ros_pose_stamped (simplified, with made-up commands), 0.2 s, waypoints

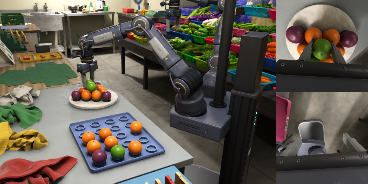R 385 -225 330, 0 0 -100, 0 -100 0, 110. L 573 346 89, 0 0 -100, 4 -100 0, 48. Base. Camera -442 1309 586, 54 -76 -37, -81 -58 0
right_pose: {position: {x: 0.3847, y: -0.2255, z: 0.3299}, orientation: {x: -1.000, y: 0.001, z: 0.001, w: 0.000}}
right_gripper: {position: 0.1100}
left_pose: {position: {x: 0.5729, y: 0.3461, z: 0.0887}, orientation: {x: -1.000, y: -0.018, z: 0.000, w: 0.001}}
left_gripper: {position: 0.0480}
base: {forward: 0.0000, left: 0.0000, turn_left: 0.000}

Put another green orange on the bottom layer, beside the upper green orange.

right_pose: {position: {x: 0.3845, y: -0.2255, z: 0.3299}, orientation: {x: -1.000, y: 0.001, z: 0.000, w: 0.000}}
left_pose: {position: {x: 0.5730, y: 0.3462, z: 0.0894}, orientation: {x: -1.000, y: -0.017, z: -0.002, w: 0.000}}
left_gripper: {position: 0.0640}
base: {forward: 0.0001, left: -0.0001, turn_left: 0.000}
